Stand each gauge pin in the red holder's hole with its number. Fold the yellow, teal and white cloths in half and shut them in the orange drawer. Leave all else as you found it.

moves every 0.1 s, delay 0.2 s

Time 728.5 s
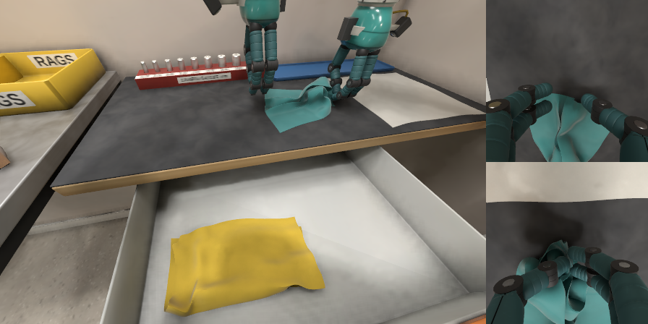C548 R554542344500600500520500402000t500495641i512509645m488511645e604466291 L505532336500600499480501598033t500525645i512476647m488475647e458467278 E488548

hold
hold
Ri500479489m500478489 L501500500500498500500t500502500i500498500m500499500
Rt500513493i500487494m500486494 L502501499500495500500
Rt500495501i500503499m500501499 L504501497500492500500i500499500
Rt500482504i500514501m500512501 L504501496500490500500
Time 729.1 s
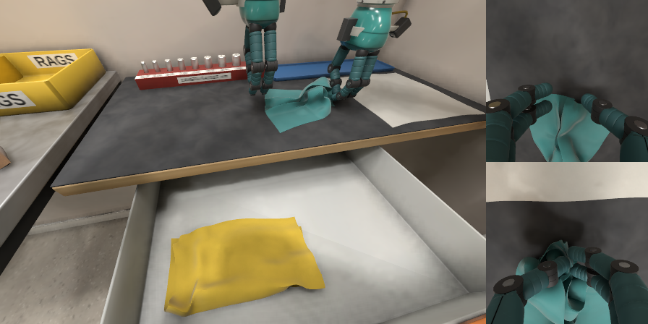C548 R554542344500600500520500402000t500495641i512509645m488511645e604466291 L505533336500600499479501598033t500526645i512475647m488475647e458467278 E488548

Rt500479505i500517502m500515502 L504501496500488501500
Rt500482504 L505501496500488501500
Rt500492501i500507501m500506501 L506501496500487500500
Rt500498500 L506501496500487500500
R500499500 L505501496499487500500
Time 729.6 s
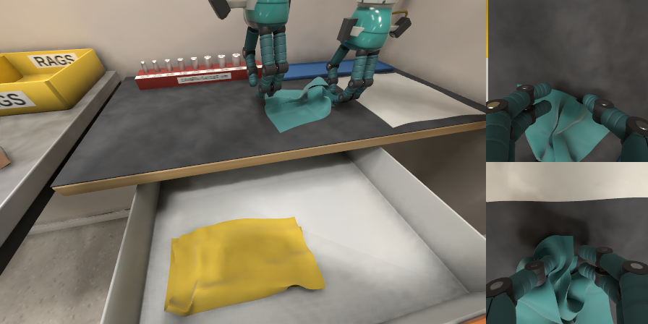C548 R554542344500600500520500402030t500476645i512523646m488523647e604466291 L508533334500600500460500592036t500527645i512474647m488474647e459468278 E488548

R500497500 L505501496500487500500
R501494501 L506501496500487500500
R501493501 L506501495500487500500
R500492500 L505501495500487500500
R500492500 L504501496500487500500
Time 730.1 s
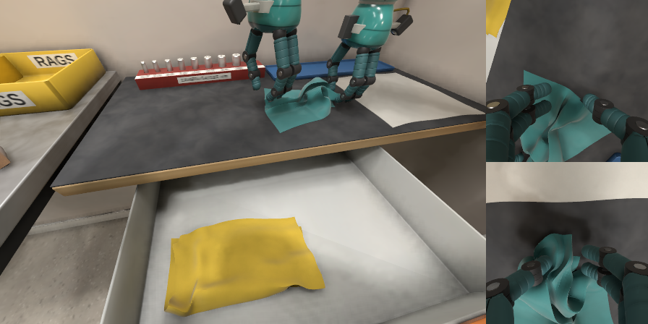C548 R554541344500600500520500402034t500474646i512525646m488524647e605465291 L511534331500600500438500579036t500527645i512474647m488474647e459468278 E488548

R500492501 L505501497499487500500
R500492501 L506502497499487500500
R501491502 L506502496500487501500
R500491503 L505501496500487501500
R500492503 L505501497500487500500
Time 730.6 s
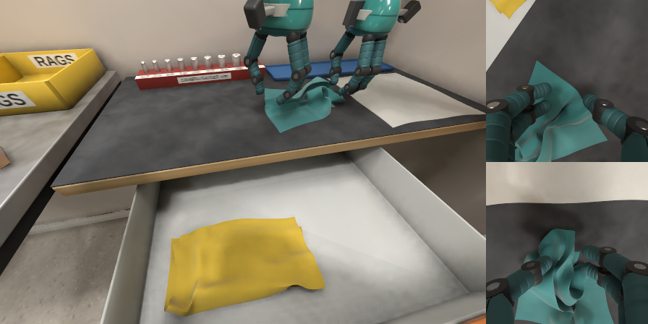C548 R554536344500600500520500402034t500474646i512525646m488524647e605463291 L514534329500600499421501561036t500527645i512474647m488474647e460469278 E488548

R500493504 L506502498500487500500
R501493505 L506503497500487500500
R500493506 L506502497500487500500
R500494506 L505502498500487500500
R500495506 L505502498500487500500
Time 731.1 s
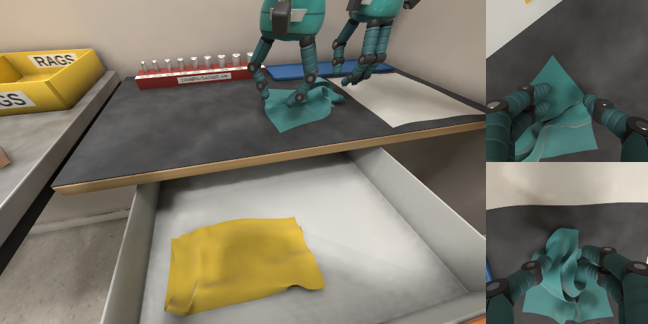C548 R555532346500600500520500402034t500474646i512525646m488524647e604462291 L517535327500600500408500539036t500527645i512474647m488474647e462469277 E488548

R501494506 L506502498500487500500
R501494507 L506503497500487500500
R501494507 L506502497500487500500
R500494507 L505502498499487500500
R500494506 L505502498499487500500
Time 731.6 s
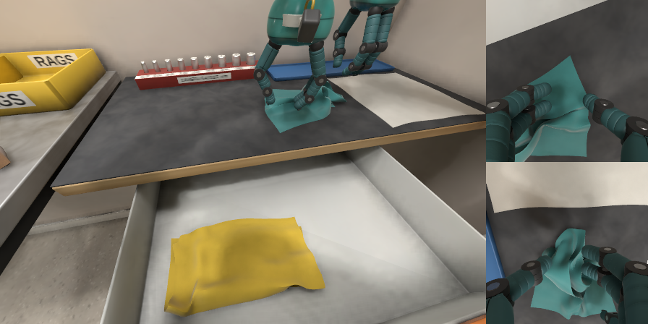C548 R555529350500600500520500402034t500474646i512525646m488524647e602461293 L520537326500600500401500514036t500527645i512474647m488474647e464470276 E488548

R501495506 L506502498500487501500
R501495506 L505502498500488501500
R500496505 L504502499500491500500
R500497503 L502502499500494500500e500505499
R500498502 L502501499500496500500
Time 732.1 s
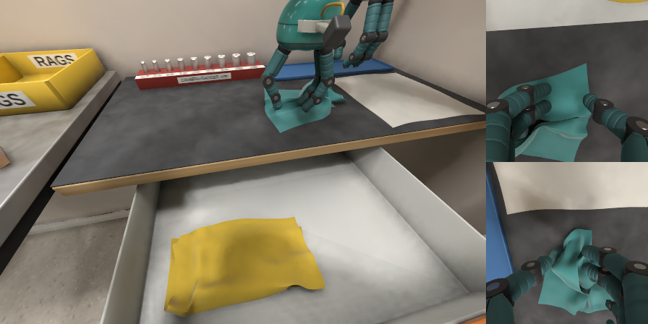C548 R555526353500600500520500402034t500474646i512525646m488524647e600460294 L523538325500600500400500492036t500527645i512474647m488474647e468470276 E488548

hold
hold
hold
hold
L500501501
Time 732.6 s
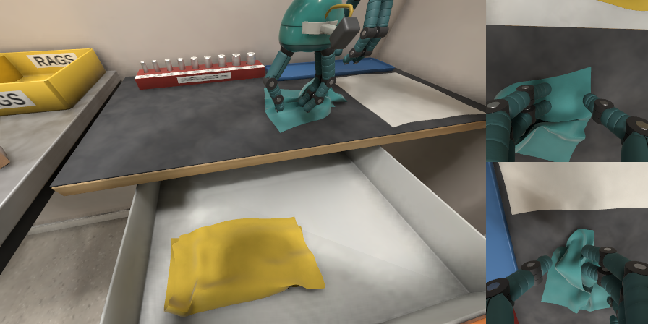C548 R555524354500600500520500402034t500474646i512525646m488524647e599460294 L524538325500600500401500483036t500527645i512474647m488474647e468471275 E488548

L501503502
L501505503500500499500
L501506504
L501507505
L502508504
L502508503
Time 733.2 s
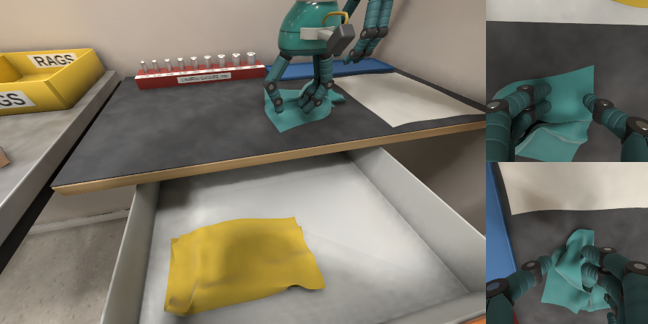C548 R555525354500600500520500402034t500474646i512525646m488524647e599460294 L524540326501600499401501483036t500527645i512474647m488474647e470472275 E488548

L501507501
L500505500
L499503500
hold
hold
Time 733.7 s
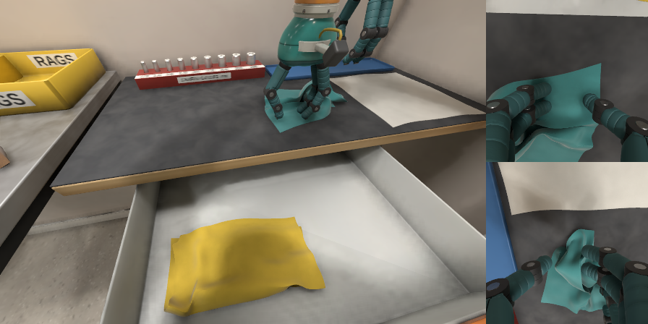C548 R555525354500600500520500402034t500474646i512525646m488524647e599460294 L525544327501600500401501483036t500527645i512474647m488474647e474474273 E488548

hold
L500501501
L500502501
L501502500
L501503499
L500503499
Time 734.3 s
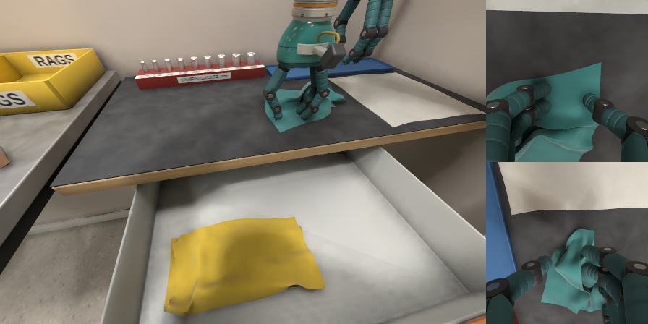C548 R555525354500600500520500402034t500474646i512525646m488524647e600460294 L524544327501600500401501483036t500527645i512474647m488474647e475474273 E488548

L500504499m500499500
hold
L500503500500500500500
hold
Lt500500501
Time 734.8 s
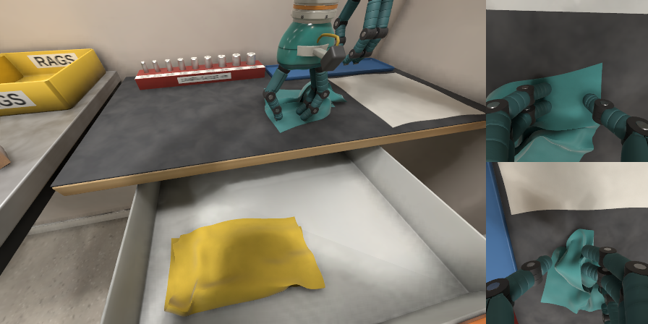C548 R555525354500600500520500402034t500474646i512525646m488524647e599460294 L525545327501600500401501483036t500527645i512474647m488474646e475474272 E488548

L500502499
hold
hold
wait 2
L501503500
L501503500499500501500
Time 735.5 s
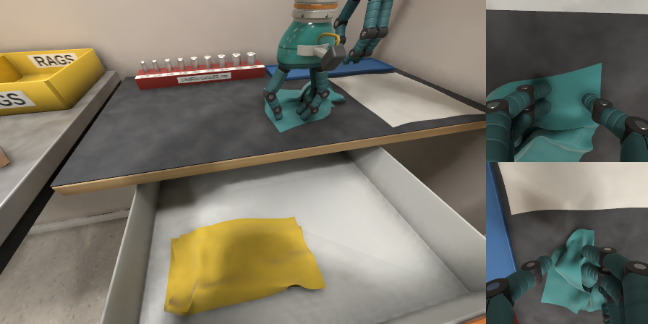C548 R555525354500600500520500402034t500474646i512525646m488524647e600460294 L524545327500600500401500483035t500527646i512474647m488474647e475474273 E488548

hold
L500503499500500500500t500501500i500499500
L500503499i500499500
hold
R500500500
